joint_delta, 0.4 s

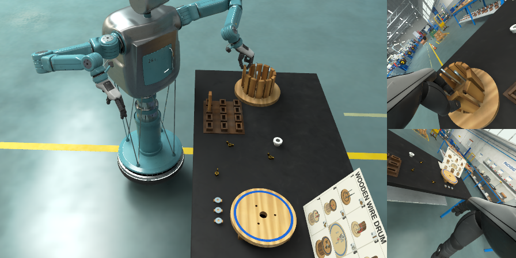R joints 93 107 -65 133 -92 72 -151, 358 -419 1103, 0 0 -100, 100 0 0, 96, tips 15 -12 123, 21 106 124, 4 106 125. L joints 126 67 -122 128 60 -88 104, 452 351 1016, 0 0 -100, -74 -68 0, 3, tips 15 -33 124, 16 -58 125, 7 -45 63. Torso joints 305. Base. Camera 1451 -1032 2157, -51 51 -69, 69 72 2

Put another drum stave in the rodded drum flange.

R501500502500501502500500 L496500477491478525506497t501486496i502512496m500500500 B500500500
